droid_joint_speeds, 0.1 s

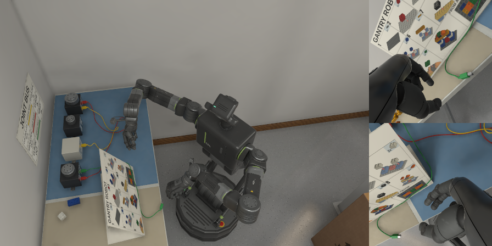R joints 108 74 -75 113 -77 99 -38, 412 -298 257, 27 70 -66, 2 -69 -72, 31, tips 15 24 124, 24 70 125, 6 70 125, -10 40 66, -21 39 60. L joints 113 29 -102 128 -123 71 -117, 416 23 152, 25 17 -95, -76 64 -8, 15, tips 15 -26 125, 15 -68 126, 6 -43 74, -10 -40 66, -21 -39 60. Torso joints 279. Base. Camera 884 498 1652, -45 -41 -79, -70 71 3

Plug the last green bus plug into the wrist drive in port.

[-0.05, -0.19, -0.01, -0.12, -0.26, -0.04, -0.60, 0.68, 0.000, 0.000, 0.000, 0.000, 0.000, 0.000, 0.000, 0.000, 0.000, 0.000, 0.000, 0.000, 0.000, 0.000, 0.000, 0.00, -0.37, -0.13, -0.16, -0.11, -0.06, -0.41, 0.85, 0.000, 0.000, 0.000, 0.000, 0.000, 0.000, 0.000, 0.000, 0.000, 0.000, 0.000, 0.000, 0.000, 0.000, 0.000, 0.000, 0.000, 0.000, 0.00]
